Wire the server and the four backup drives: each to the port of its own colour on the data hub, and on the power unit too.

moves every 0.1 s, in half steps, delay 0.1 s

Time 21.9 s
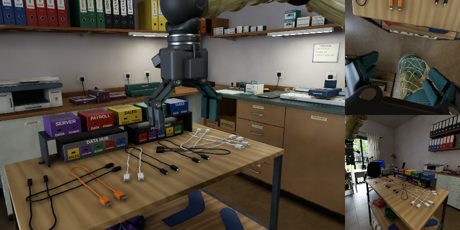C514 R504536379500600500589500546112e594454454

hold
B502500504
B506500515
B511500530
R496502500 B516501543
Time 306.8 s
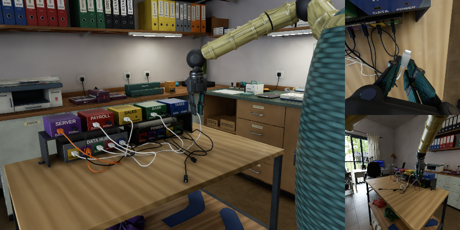C514 R525563542501600500596499527017e633459515

R443488528500448500500e451516514
R448506535502466501500
R460518535501482503500
R475518528
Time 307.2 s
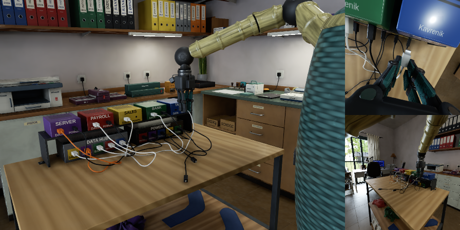C514 R513562549501600500582500558017e622462518

R489510515
R498502503
hold
hold
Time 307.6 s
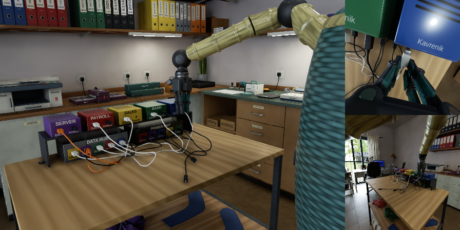C514 R511564552500600500581500558017e618464519

hold
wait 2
R496498503
R493498508
R492498509
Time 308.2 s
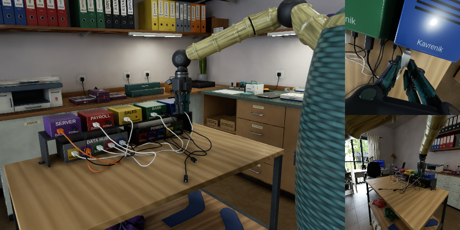C514 R510564553500600500581500558017e618464519

R493498508
R494500506
R494498506
hold
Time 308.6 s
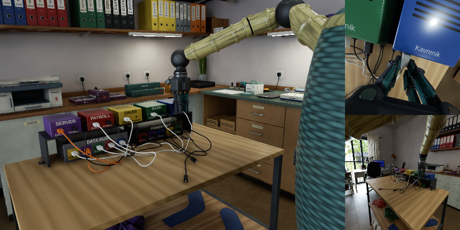C514 R509564554500600500581500558017e616464519

hold
hold
R494500506
R491500511
R489500515
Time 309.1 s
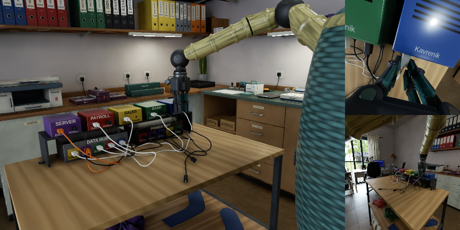C514 R509564555500600499581500558017e615465519

R489500515e494508503
hold
hold
hold
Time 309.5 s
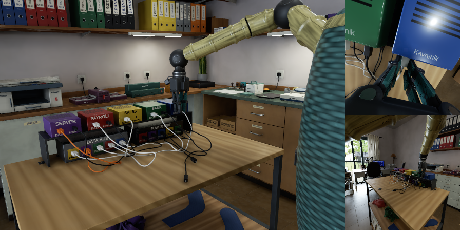C514 R508564556500600499581500559017e614466519

R496500507
R499500502503500502515
R500500500
hold
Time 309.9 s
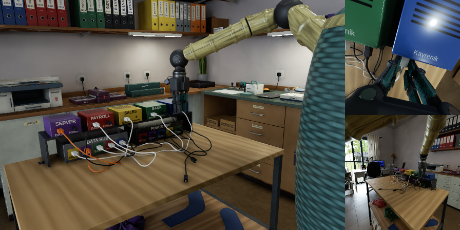C514 R508564556500600500581500559027e615465519

hold
R502494497
R508476486
R513458473500496500500
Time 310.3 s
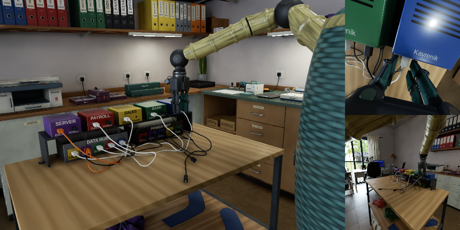C514 R508563555500600500581500559032e615465519

R515450444500480500500e537482491
R512458417500460500500e539488492
R506478400498442499500e528492495
R499496392498430499500e516500500
